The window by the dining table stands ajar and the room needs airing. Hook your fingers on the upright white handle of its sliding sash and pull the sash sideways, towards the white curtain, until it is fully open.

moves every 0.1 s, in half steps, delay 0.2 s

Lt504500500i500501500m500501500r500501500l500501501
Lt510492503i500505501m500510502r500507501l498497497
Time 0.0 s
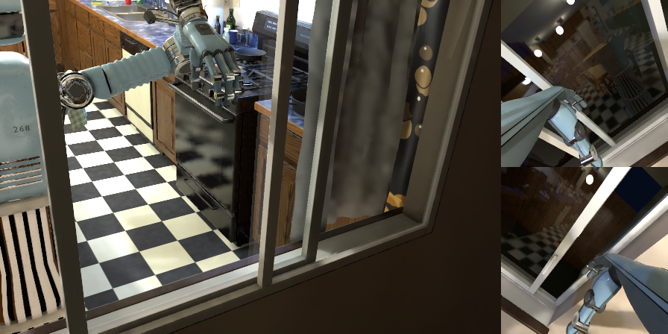C526 R383596449500600500553500416108t516523626i525655627m507655627r489656622l472656603e298565443 L483579510500600500447500585108t516477626i525345627m506345627r489344622l472344603e457581599

hold
Lt510485503i500505501m500508501r500506501
Lt510483502i500504500m500505499r500505500
Lt510482501i500504500m500504499r500505500
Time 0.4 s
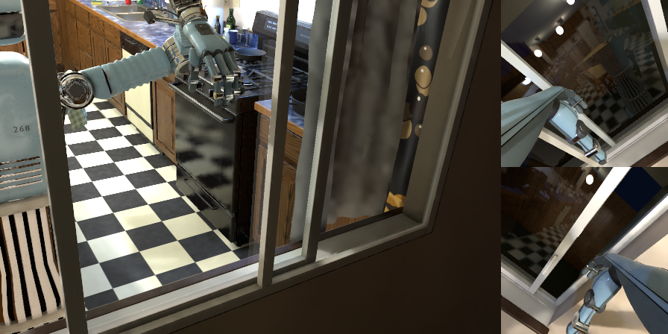C526 R383596449500600500553500416108t516523626i525655627m507655627r489656622l472656603e298565443 L483579510500600500447500585099t527468629i525350628m506355629r489351623l471344603e457581599

Lt510483500i500504500m500503499r500504499
Lt509484498i500504499r500504499
Lt509484497i500504499
Lt508488497i500504499
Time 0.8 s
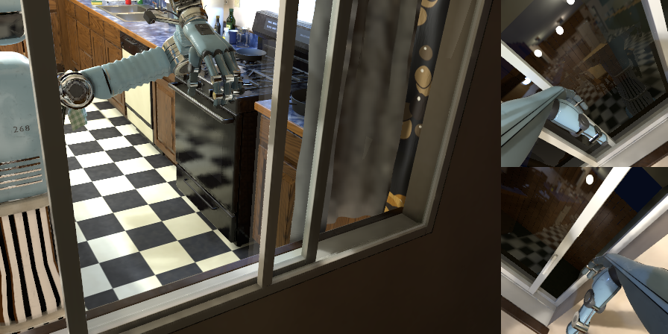C526 R383596449500600500553500416108t516523626i525655627m507655627r489656622l472656603e298565443 L483579510500600500447500585072t540446630i525355628m506359628r489357623l471344603e457581599

Lt508491497
Lt508491496i500501500
Lt507488495
Lt506485494
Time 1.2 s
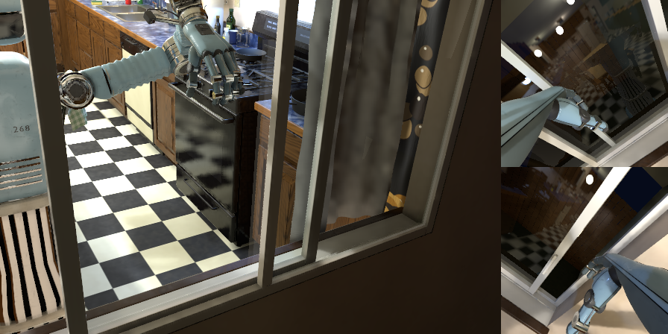C526 R383596449500600500553500416108t516523626i525655627m507655627r489656622l472656603e298565443 L483579510500600500447500585057t550433626i525359627m506359628r489358622l471344603e457581599

L494504498500506497500t506487494
L484514495499514492500t506492495
L473524489497522488500t506496496
L464532482497528485500t506499497
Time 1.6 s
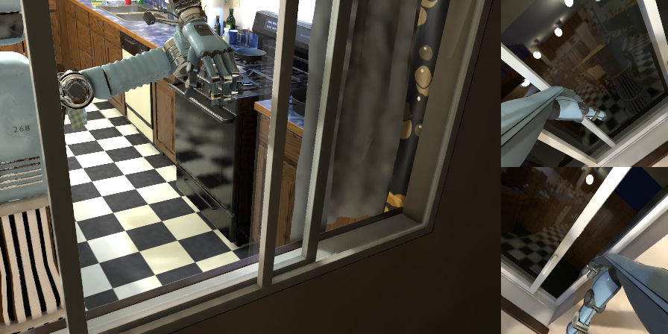C526 R383596449500600500553500416108t516523626i525655627m507655627r489656622l472656603e298565443 L482581509503600500451502587041t559417619i525359627m506359628r489358622l471344603e458584599

L459536478496532482500t507500497
L456538475495532481500t507500497
L459538475494532482500t506499497
L460538473494532482500t506498496
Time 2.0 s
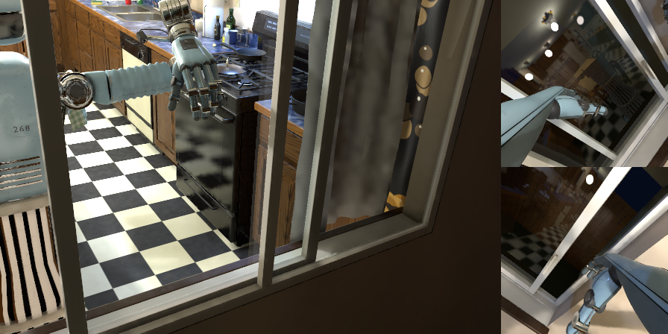C526 R383596449500600500553500416108t516523626i525655627m507655627r489656622l472656603e298565443 L474589504516598494473510596040t567416614i525359627m506359628r489358622l471344603e461598597

L461536472494530482500t505497495
L461538472492530481500t505496495
L462540470492530481500t505498495
L463538469491528483500t506500496l498496497
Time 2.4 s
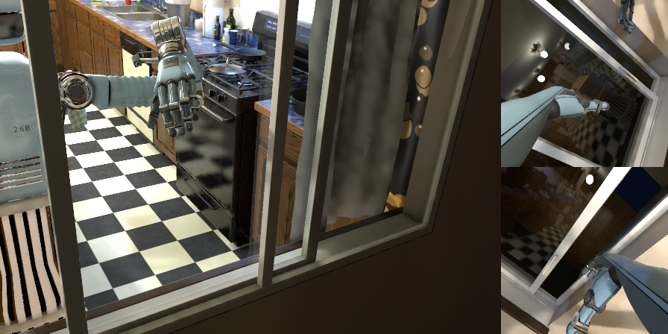C526 R383596449500600500553500415108t516523626i525655627m507655627r489656622l472656603e298565443 L466597497528595484498517598037t574413609i525359627m506359628r489358622l471344603e461610596

L462538468489528481500t506501496l498496496
L463538466489528479500t506501496l498496496
L464538464489528479500t507502496
L464538464486526479500t507503496l499498498
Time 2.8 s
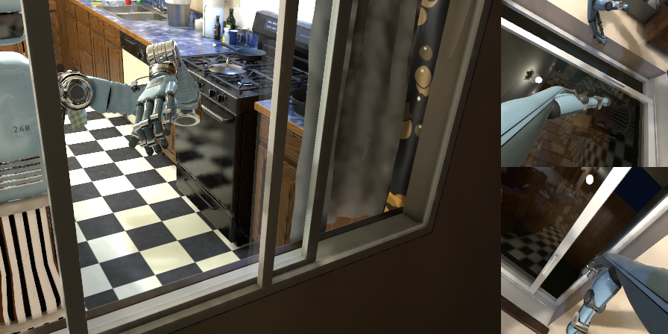C526 R383596449500600500553500416108t516523626i525655627m507655627r489656622l472656603e298565443 L458605489538588470523523595037t582413604i525359627m506359628r489358622l469339598e460621593

L466538463486526479500t506501495l500498498
L464538462484524478500t503495494l500498498
L465538460484524478500t502494494
L465538460486522476500t503495494l499499498
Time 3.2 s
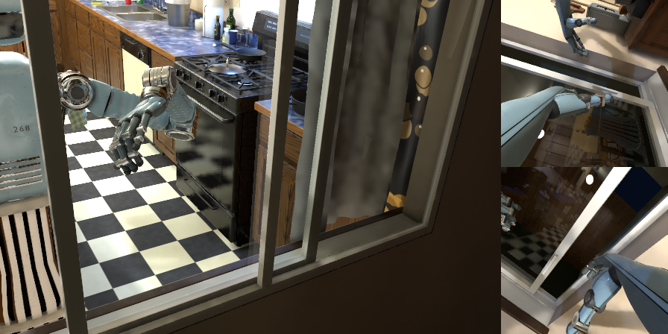C526 R383596449500600500553500415108t516523626i525655627m507655627r489656622l472656603e298565443 L450613480544576453545527585037t589413597i525359627m506359628r489358622l468337595e457633590

L465536457484520475500t504497494
L463536456483518474500t504498494l499498498
L463536456482516471500t504498494l499496495
L463536456482514471500t504499494l499496496
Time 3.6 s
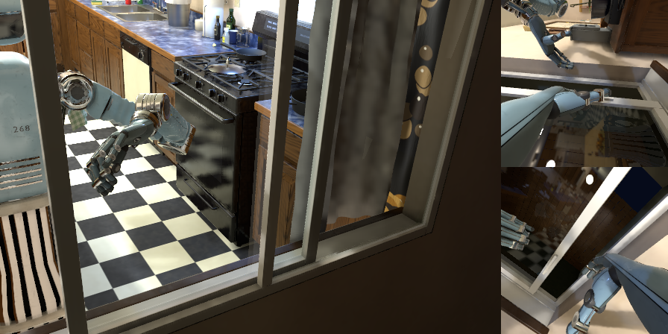C526 R383596449500600500553500415108t516523626i525655627m507655627r489656622l472656603e298565443 L443621470549560437562525574032t594407590i525359627m506359628r489358622l468338597e453642586

L463534456483512469500t504499494l500498498
L462534455485508468500t503499494
L462532455486504469500t503499494l501501501e474542462
L461530456488500467500t503498494l500500501e468544460
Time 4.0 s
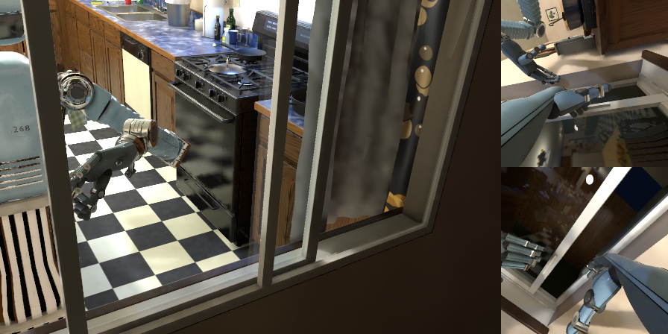C526 R383596449500600500553500415108t516523626i525655627m507655627r489656622l472656603e298565443 L435628459556539426574518565030t598406582i525359627m506359628r489358622l467334593e449650580

L464526462489498466500t503498494l500499499e468540462
L468520470490496467500t503498494l500499500
L476514479494494475500t502498494l501502503
L484508485496494482500
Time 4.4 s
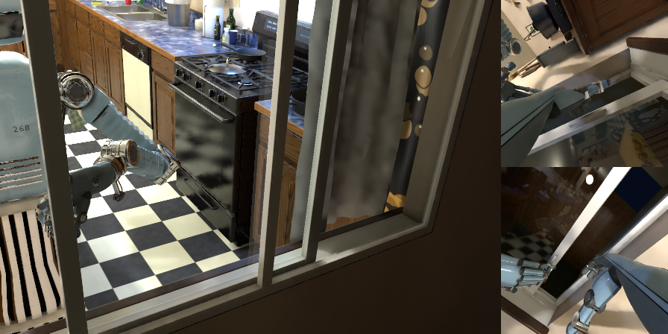C526 R383596449500600500553500415108t516523626i525655627m507655627r489656622l472656603e298565443 L427633450564517425576504565028t602404574i525359627m506359628r489358622l468335593e442659572

L491504493499496489500l501503503
L497502498t501502499l500501501
L500500500t501501500l500501501
Ll500501501
